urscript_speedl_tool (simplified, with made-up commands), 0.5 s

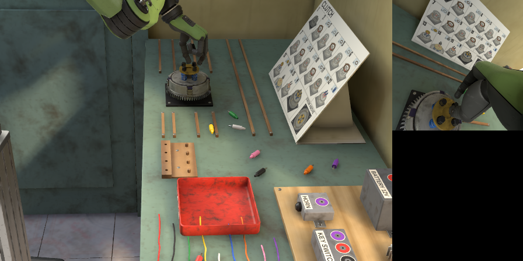R 15 693 1512, 3 100 -8, 96 -5 -26, 8, tips 15 30 124, 15 63 126, 6 44 73, -10 40 66. Base. Camera 814, 2 53 85, 100 -3 0

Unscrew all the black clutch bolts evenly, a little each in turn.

speedl(in_tool([-0.017, 0.004, 0.025, -0.11, 0.48, 1.70]), a=5)
rq_move(234)
set_thumb([0.000, 0.000, 0.000])
set_index([0.000, 0.000, 0.000])
set_middle([0.000, 0.000, 0.002])
set_ring([0.000, 0.000, 0.000])
set_base([0.000, 0.000, 0.000])
